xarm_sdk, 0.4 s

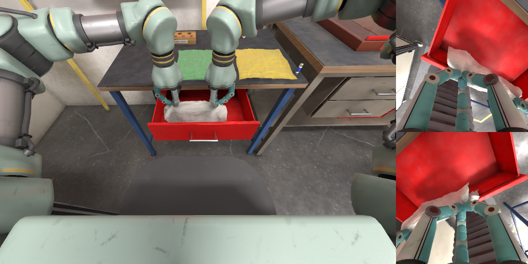R 473 -82 838, 0 0 -100, -87 -50 0, 0, tips 0 -8 145, 10 4 143, -5 2 144. L 474 79 839, 0 0 -100, 87 -49 0, 1, tips 0 8 145, 11 -5 145, -5 -2 144. Base. Head 0 55. Camera 98 -17 1189, 57 1 -82, 0 -100 -1
right.set_servo_cartesian([473.1, -82.5, 838.5, -179.9, -0.1, -60.0])
right.set_gripper_position(0)
right.move_thumb(0.0, -7.6, 144.5)
right.move_index(9.8, 3.8, 143.3)
right.move_middle(-5.4, 1.9, 144.2)
left.set_servo_cartesian([473.7, 79.1, 838.6, 179.9, -0.2, 60.4])
left.set_gripper_position(6)
left.move_thumb(0.0, 7.7, 144.7)
left.move_index(11.0, -5.4, 144.8)
left.move_middle(-5.3, -1.8, 143.6)
base.move(0.0, 0.0, 0.0)
head.move(-0.1, 55.1)

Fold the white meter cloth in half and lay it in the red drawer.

right.set_servo_cartesian([472.5, -82.6, 837.5, -180.1, -0.1, -60.0])
right.move_thumb(0.0, 3.4, 138.2)
right.move_index(-2.6, -1.6, 136.5)
right.move_middle(9.6, -5.7, 134.1)
left.set_servo_cartesian([472.4, 79.1, 838.0, 180.1, -0.1, 60.3])
left.set_gripper_position(0)
left.move_thumb(0.0, -2.9, 138.3)
left.move_index(-4.7, 2.9, 135.4)
left.move_middle(7.9, 4.9, 135.1)
